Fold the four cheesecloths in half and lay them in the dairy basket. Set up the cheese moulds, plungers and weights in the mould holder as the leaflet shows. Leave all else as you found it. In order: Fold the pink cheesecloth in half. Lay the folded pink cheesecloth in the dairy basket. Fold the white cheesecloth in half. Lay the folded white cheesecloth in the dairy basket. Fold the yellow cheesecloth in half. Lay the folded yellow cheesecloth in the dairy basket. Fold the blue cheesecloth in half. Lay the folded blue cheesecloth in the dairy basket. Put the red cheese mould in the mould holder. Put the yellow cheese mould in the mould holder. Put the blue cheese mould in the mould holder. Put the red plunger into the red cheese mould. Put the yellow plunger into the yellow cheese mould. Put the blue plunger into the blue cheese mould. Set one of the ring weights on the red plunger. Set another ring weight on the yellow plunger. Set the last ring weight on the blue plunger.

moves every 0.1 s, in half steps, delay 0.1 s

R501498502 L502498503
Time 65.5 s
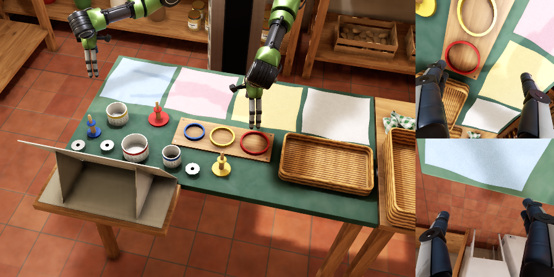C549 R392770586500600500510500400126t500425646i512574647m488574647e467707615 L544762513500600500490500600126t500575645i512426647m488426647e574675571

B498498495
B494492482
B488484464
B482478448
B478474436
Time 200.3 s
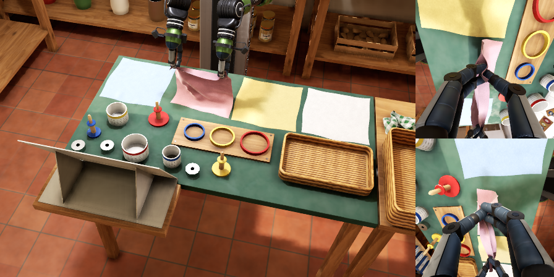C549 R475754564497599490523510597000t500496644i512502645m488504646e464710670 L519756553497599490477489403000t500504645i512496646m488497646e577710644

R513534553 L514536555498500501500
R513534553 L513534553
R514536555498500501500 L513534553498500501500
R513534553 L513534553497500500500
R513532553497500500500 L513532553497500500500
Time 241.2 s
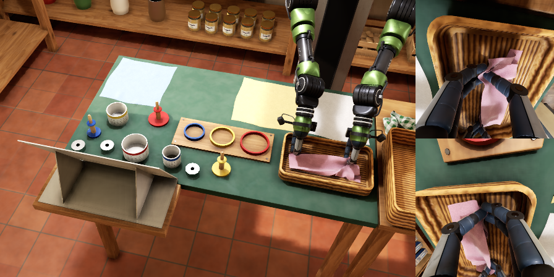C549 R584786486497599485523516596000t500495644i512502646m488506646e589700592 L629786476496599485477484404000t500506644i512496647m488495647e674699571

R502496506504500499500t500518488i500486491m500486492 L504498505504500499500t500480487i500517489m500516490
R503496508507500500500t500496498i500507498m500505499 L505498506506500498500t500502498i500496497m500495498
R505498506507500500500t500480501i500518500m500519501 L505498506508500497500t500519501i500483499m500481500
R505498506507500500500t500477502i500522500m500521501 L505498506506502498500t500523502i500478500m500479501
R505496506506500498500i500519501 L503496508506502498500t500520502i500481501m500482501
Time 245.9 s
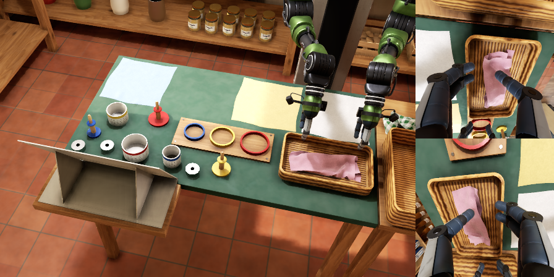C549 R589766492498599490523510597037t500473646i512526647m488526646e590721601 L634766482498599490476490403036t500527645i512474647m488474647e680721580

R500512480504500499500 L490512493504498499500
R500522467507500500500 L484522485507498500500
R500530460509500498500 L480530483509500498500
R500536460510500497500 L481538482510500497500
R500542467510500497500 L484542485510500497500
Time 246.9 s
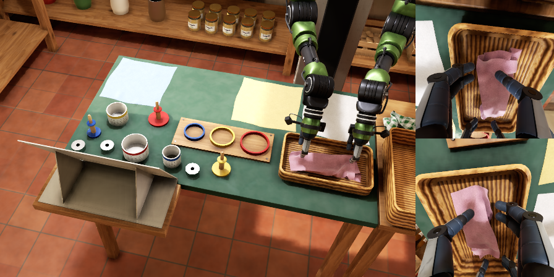C549 R589780483500600499523501597037t500473646i512526647m488526646e590714587 L630780477500600499477499403036t500527645i512474647m488474647e675716571

R501538502 L500538500
R501524502 L501526502
R500512503 L501514502500500500500
hold
R500500503
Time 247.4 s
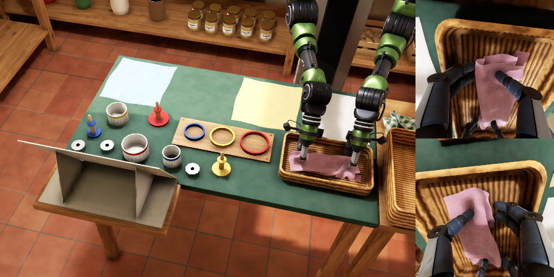C549 R589786483500600500523500597037t500473646i512526647m488526646e590713585 L630786477500600500477500403036t500527645i512474647m488474647e674715570

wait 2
Rt500505500i500495500m500496500 Lt500495500i500506500m500505500
hold
Rt500505500i500495500m500496500 Lt500495500i500506500m500505500
Rt500505500i500495500m500496500 Lt500495500i500506500m500505500
Rt500505500i500495500m500496500 Lt500495500i500506500m500505500
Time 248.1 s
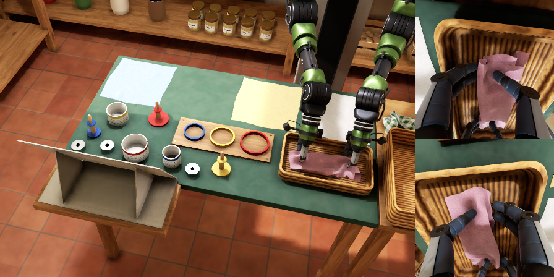C549 R588786483500600500523500597028t500477646i512522647m488523646e590713585 L630786477500600500477500403027t500522645i512479647m488478647e674715569

Rt500505500i500495500m500496500 Lt500495500i500506500m500505500
Rt500505500i500495500m500496500 Lt500495500i500506499m500505500
Rt500505500i500495500m500496500 Lt500495500i500506499m500505500
Rt500505500i500494500m500496501 Lt500495500i500506500m500505500
Rt500505500i500494500m500496501 Lt500495500i500505500m500506500
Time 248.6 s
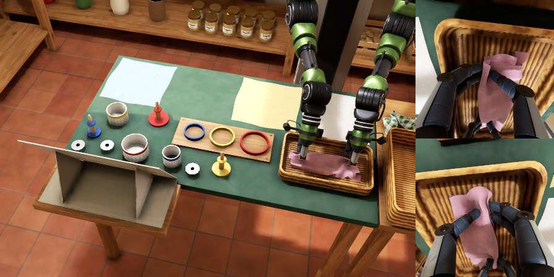C549 R588786483500600500523500597015t500485646i512515647m488517646e590713585 L630786477500600500477500403011t500515645i512488647m488485647e674715569

Rt500505500i500494500m500495500 Lt500495500i500505500m500506500
Rt500505500i500494500m500494500 Lt500495500i500506500m500506500
Rt500505500i500494500m500494500 Lt500495500i500506500m500506500
Rt500506500i500494500m500494500 Lt500494499i500507499m500507499
Rt500506499i500493499m500493499 Lt500498499i500507499m500508499
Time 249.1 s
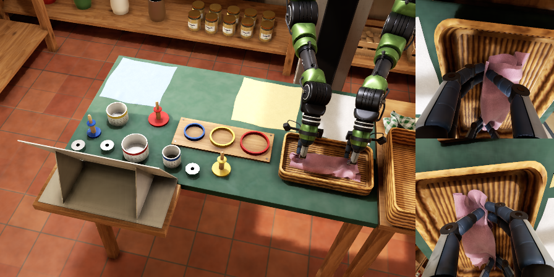C549 R588786483500600500523500597002t500491646i512508648m488512648e590713585 L630786477500600500477500403002t500511647i512493648m488491648e674715569

Rt500502499i500492499m500492499 Lt500490496i500509496m500509496
Ri500493498m500491499 Lt500477488i500519490m500518491
Ri500495498m500491499 Lt500466478i500527483m500526484
Rt500511495i500490495m500492496 Lt500464475i500530481m500528482
Rt500524488i500481490m500483491 Lt500464476m500528483
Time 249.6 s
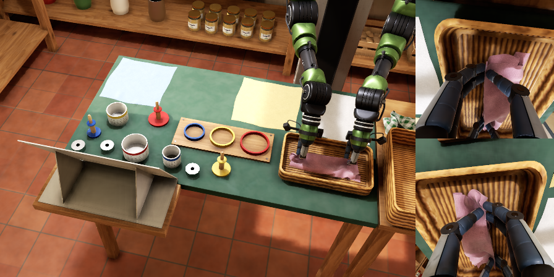C549 R588786483500600500523500597000t500490647i512505649m488506649e590713585 L630786477500600500477500403000t500510646i512494648m488494648e674715569

Rt500534478i500472483m500475484 Li500530482
Rt500535476i500471482m500473483 Lt500465477
hold
R500500503
Rm500474484
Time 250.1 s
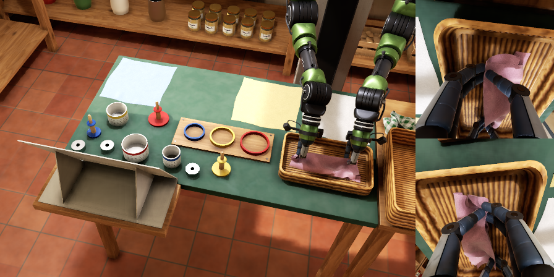C549 R589786483500600500523500597000t500493646i512503647m488505647e590713585 L629786477500600500477500403000t500510646i512494648m488494648e674715569

hold
R501500502 L502498503
L501500504
hold
R500502503 L501502502
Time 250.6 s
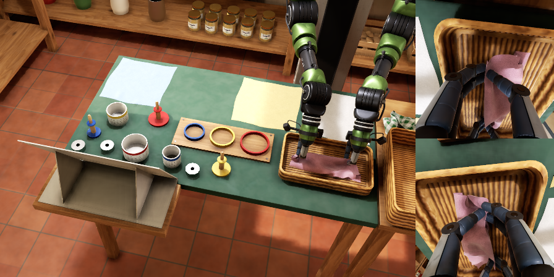C549 R589786483500600500523500597000t500493646i512503647m488505647e590713585 L630786477500600500477500403000t500511646i512494648m488495647e674715569

hold
hold
hold
hold
L501500502
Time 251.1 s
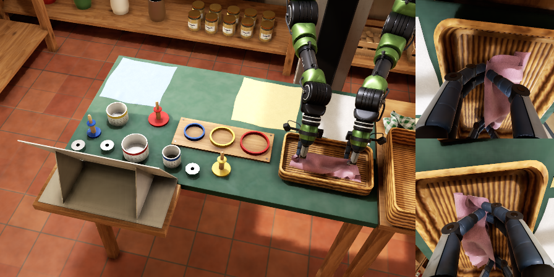C549 R589786483500600500523500597000t500493645i512503647m488505647e590713585 L630787477500600500477500403000t500511646i512494648m488494647e674715569

hold
hold
hold
hold
hold
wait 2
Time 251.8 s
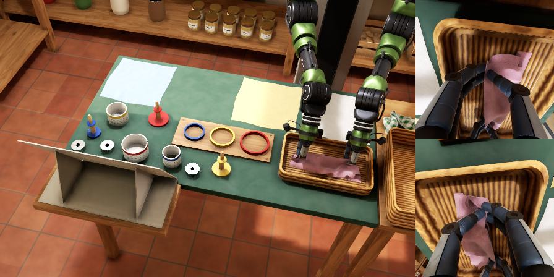C549 R589786483500600500523500597000t500493645i512503647m488505647e590713585 L630787477500600500477500403000t500510646i512494648m488494647e674715569

hold
hold
hold
hold
hold
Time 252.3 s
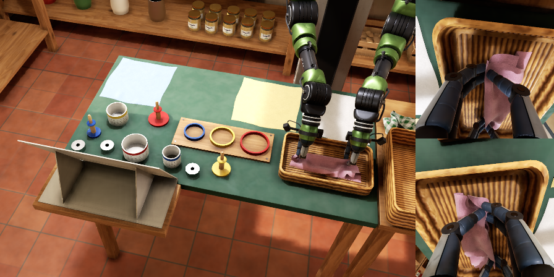C549 R589786483500600500523500597000t500493645i512503647m488505647e590713585 L629787477500600500477500403000t500511646i512495648m488495647e674715569

hold
hold
hold
hold
hold
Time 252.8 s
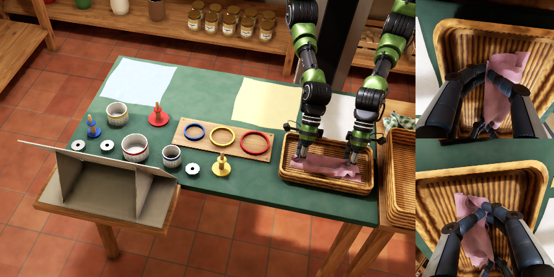C549 R589786483500600500523500597000t500493645i512503647m488505647e590713585 L630786477500600500477500403000t500511646i512495648m488495647e674715569

hold
hold
hold
hold
hold
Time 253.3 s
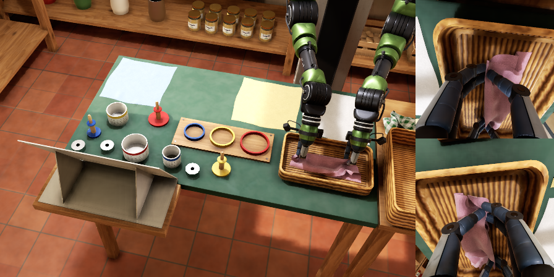C549 R589786483500600500523500597000t500493645i512503647m488505647e590713585 L630787477500600500477500403000t500511646i512495647m488495647e674715569

hold
hold
hold
hold
hold
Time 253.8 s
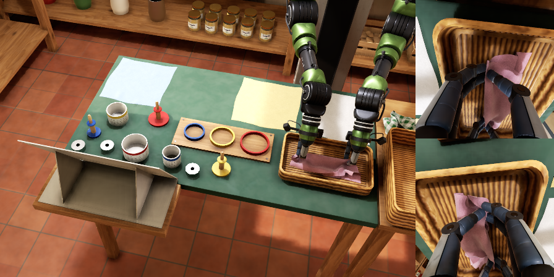C549 R589786483500600500523500597000t500493645i512503647m488505647e590713585 L629787477500600500477500403000t500511646i512495647m488495647e674715569

hold
hold
hold
hold
hold
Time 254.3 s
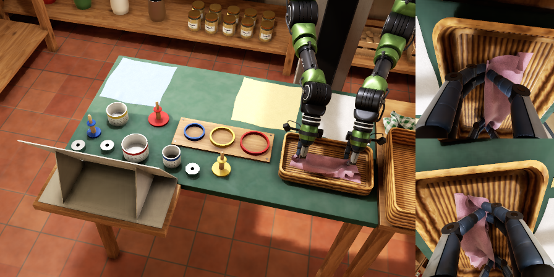C549 R589786483500600500523500597000t500493645i512503647m488505647e590713585 L630787477500600500477500403000t500511646i512495648m488495647e674715569

hold
hold
hold
hold
hold
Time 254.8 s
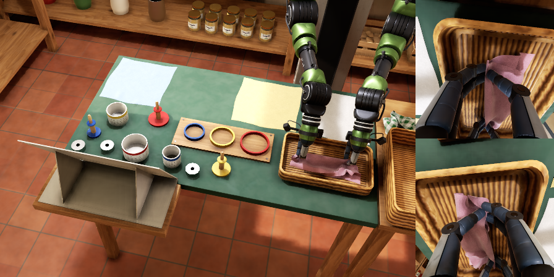C549 R589786483500600500523500597000t500493645i512503647m488505647e590713585 L630787477500600500477500403000t500511646i512495648m488495647e674715569

hold
hold
hold
hold
hold
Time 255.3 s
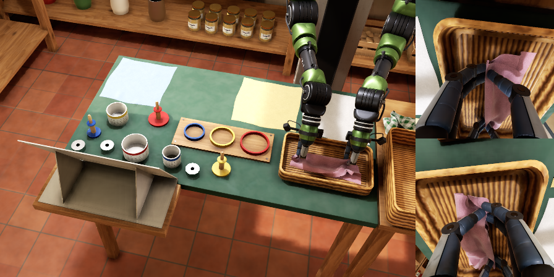C549 R589786483500600500523500597000t500493645i512503647m488505647e590713585 L629787477500600500477500403000t500512646i512495647m488495647e674715569

hold
hold
hold
hold
hold
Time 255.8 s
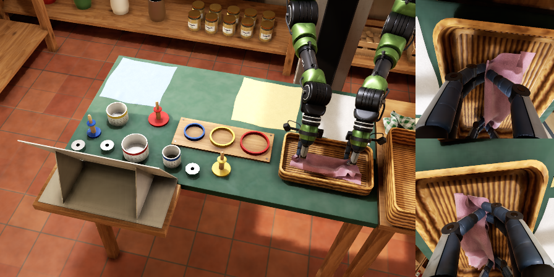C549 R589786483500600500523500597000t500493645i512503647m488505647e590713585 L629787477500600500477500403000t500511646i512495648m488495647e674715569

hold
hold
hold
Lt500462475
R498498501 L500496500
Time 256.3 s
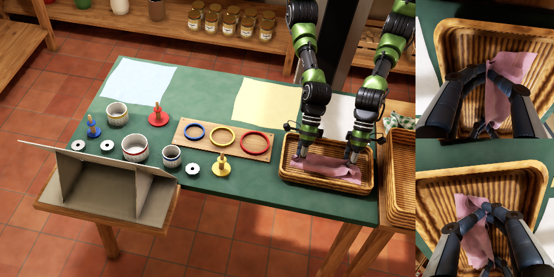C549 R589786483500600500523500597000t500493645i512503647m488505647e590713585 L630787477500600500477500403000t500512647i512495647m488496646e674715569

R498490501 L500488497
R498478501 L498476494
R500466500498500501500 L499464488
R499454498 L496454485497500500500
R499448496497500502500 L497446482
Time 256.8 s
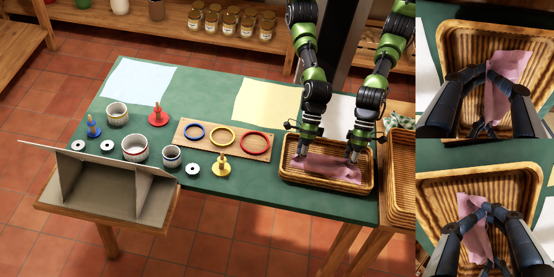C549 R589783483500600500523500597000t500493645i512503647m488505647e590713586 L629783476500600500477500403000t500512647i512495647m488496646e674715569

R498442494 L497442482496500501500
R498440491496500501500 L495436476
R497436490496500501500 L495436476496500501500t500463476
R496436488496500501500 L495432474496500501500
R495436486496500501500 L496436475494500502500
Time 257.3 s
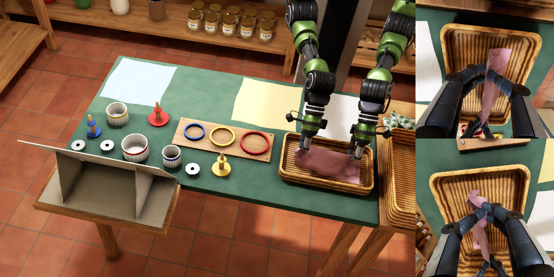C549 R588772481499600497523503597000t500493645i512503647m488505647e590714586 L628772471499600497477497403000t500511646i512495647m488495647e673714567

R494436482494500502500 L496436475494500502500
R492436479494500502500 L497438472494500502500
R492440476492500503500 L498438474493500500500
R491444474492500503500 L499444476493500500500
R489450476494500502500 L500450477493500500500
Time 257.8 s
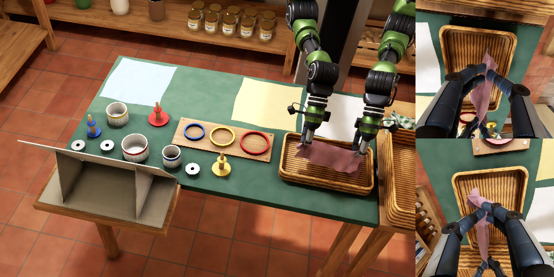C549 R587760476498600493523507597000t500493645i512503647m488505647e590712584 L627760466498600493477493403000t500512647i512496647m488495647e672712564

R489454478494500502500 L500454477493500500500i500528483
R490460480494500502500 L501462482
R491470484 L502468486496500501500m500526485
R493480490496500501500 L504480492
hold
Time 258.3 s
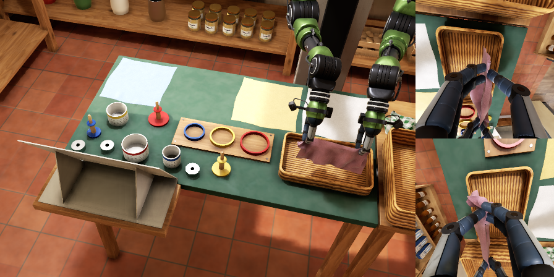C549 R586753472497599489522511597000t500493645i512503647m488506647e590710581 L627752462497599489477489403000t500512647i512496647m488496646e672710562

R496496501
hold
hold
hold
hold
L504500499
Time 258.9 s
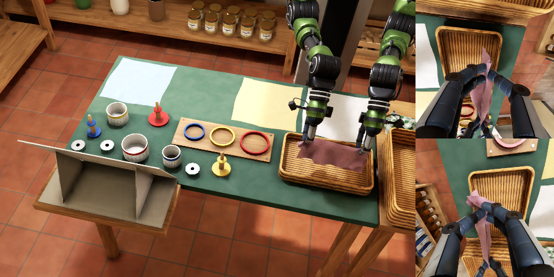C549 R585752471497599488522512597000t500493645i512503647m488506647e590710581 L626752462497599489477489403000t500512647i512496647m488496646e672710561

hold
hold
R494502495 L501502492497500500500
R492506486498502501500 L500506483494500499500
R489512478496502501500 L498510477493500500500
R489516476494502502500 L498516474493498500500
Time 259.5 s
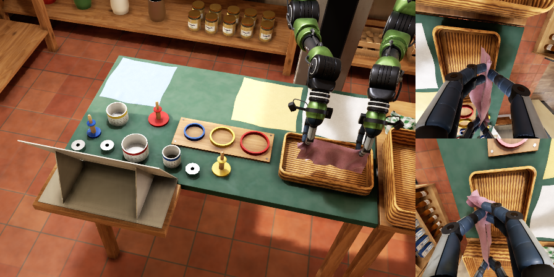C549 R585752470497599488523512597000t500493645i512503647m488506647e590710580 L626752460497599488477487404000t500512647i512496647m488496646e671710561

R490522480 L498522477494498499500
R492526483 L498526481494500499500
R494532492497500502500 L500532490
R494540499 L503538498497500500500
R497550510498500501500 L506550505
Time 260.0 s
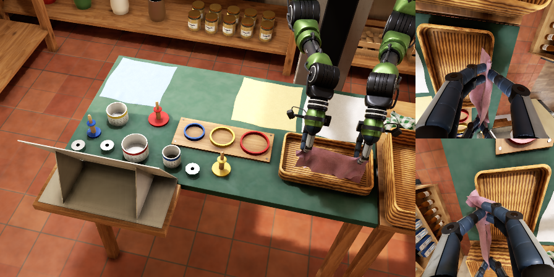C549 R584757465496599485523515596000t500493645i512503647m488506647e590708578 L625757456496599484477484404000t500512647i512496647m488496646e670708559

R500556517 L508556511
R502558523502500499500 L510558520502500499500
R503554528 L512554526
R505550536503500500500 L512550533503500498500
R505548544503502500500 L514548542
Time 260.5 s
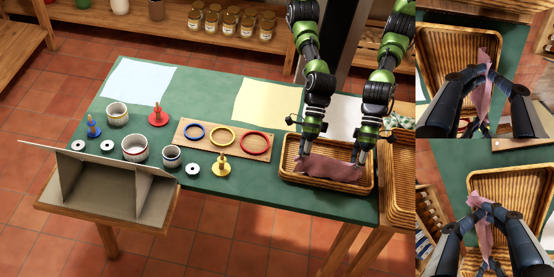C549 R585767468497599486523515596000t500493645i512503647m488506647e590709580 L626767458496599485477485404000t500512647i512496647m488496646e671709561

R509542551503502500500 L515542549
R508540557504500499500 L515538554502498499500
R509532558 L517532555503500498500
R509526558504500499500 L518526554
R508520554 L517520552504500499500
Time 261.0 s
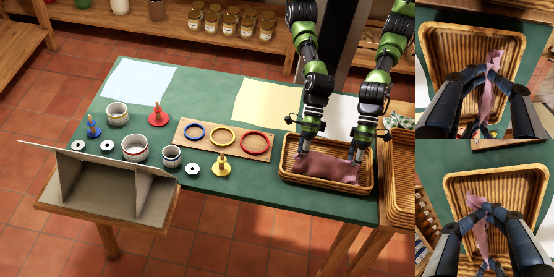C549 R587775478497599488523513597000t500493645i512503647m488506647e590714587 L628775467497599487477486404000t500512647i512496647m488496646e674714568

R509514551 L517516550
R506510548503500500500 L514510545
R508508547 L515508544
R505504544503500500500 L513504540502500499500
R507504542 L515506539
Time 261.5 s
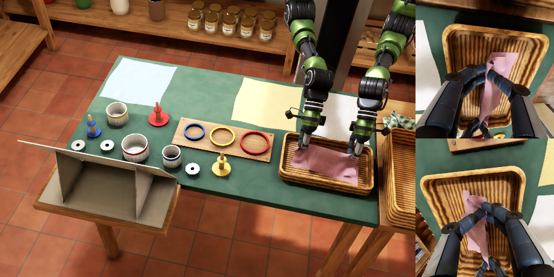C549 R589777487497599489523511597000t500493645i512503647m488506647e591719596 L630777476497599488477488403000t500512647i512496647m488495647e677719575

R505504539 L513504538
R505504536 L512504533
R504502532 L511502532
R503502530503500500500 L510502527502500499500
R501500522 L508500521
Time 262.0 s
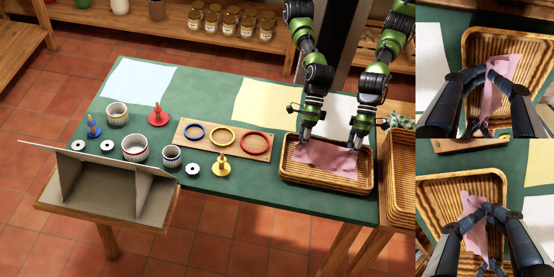C549 R590778493497599490523511597000t500493645i512503647m488506647e591721602 L631778482497599489477489403000t500512647i512496647m488495647e680721581

hold
hold
hold
hold
hold
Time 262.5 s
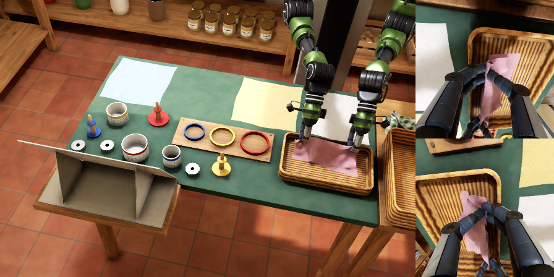C549 R591778495497600491523510597000t500493645i512503647m488506647e591722604 L632778485497599490477489403000t500512647i512496647m488495647e681722583

hold
hold
hold
hold
hold
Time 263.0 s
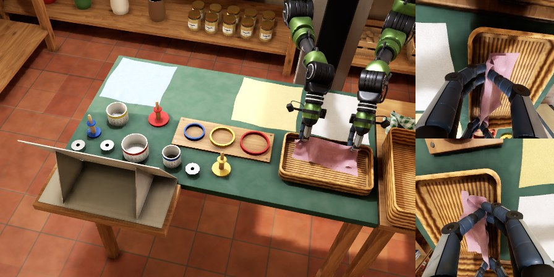C549 R591778495497600491523510597000t500493645i512503647m488506647e591722604 L632778485497599490477489403000t500512647i512496647m488495647e681722583

hold
hold
hold
hold
hold
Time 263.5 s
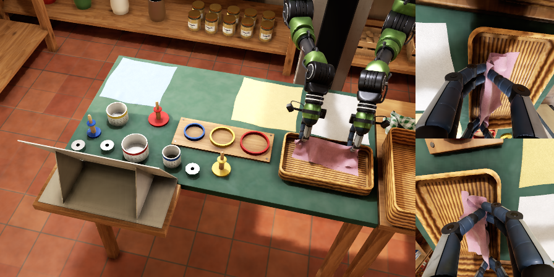C549 R591778495497600491523510597000t500493645i512503647m488506647e591722604 L632778485497599490477489403000t500512647i512496647m488495647e681722583

hold
hold
Lm500527484
hold
hold
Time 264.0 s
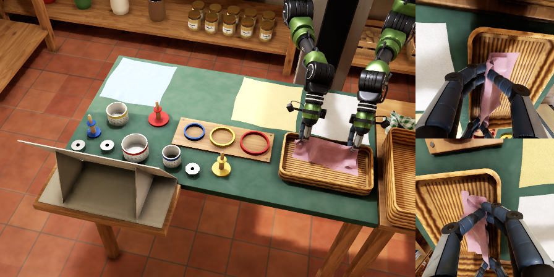C549 R591778495497600491523510597000t500493645i512503647m488506647e591722604 L632778485497599490477489403000t500511647i512496647m488495647e681722583

hold
hold
hold
hold
hold
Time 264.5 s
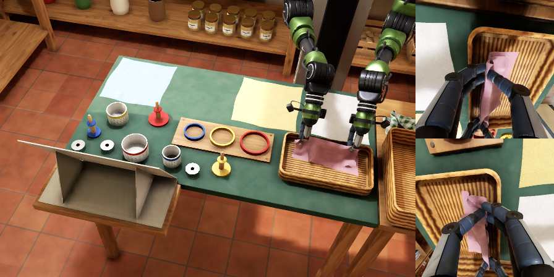C549 R591778495497600491523510597000t500493645i512503647m488506647e591722604 L632778485497599490477489403000t500511646i512495648m488495647e681722583

hold
hold
hold
hold
hold
